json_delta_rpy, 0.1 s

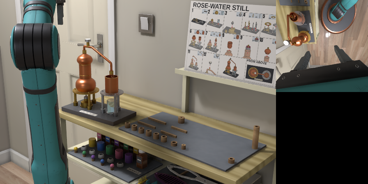R 222 275 401, 0 0 -100, -92 -39 0, 80. Camera -443 -1133 598, 58 76 -29, 79 -61 0

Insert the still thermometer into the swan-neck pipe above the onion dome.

{"done": true}
